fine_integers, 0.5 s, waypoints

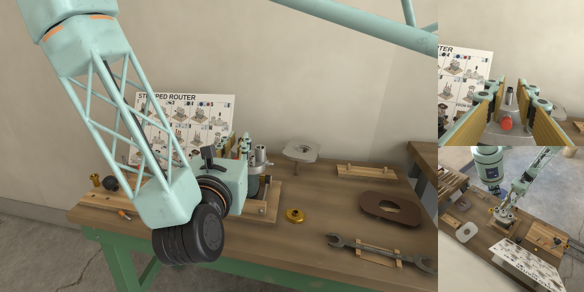R 649 5 981, 68 -73 0, -73 -68 0, 24. Base. Camera 140 341 1276, 78 -43 -45, -50 -86 -6
64938,474,98084,17345,-7563,17427,2354,0,0,0

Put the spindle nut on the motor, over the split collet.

63587,5179,98077,16457,-12194,16537,3952,-2,-3,-2
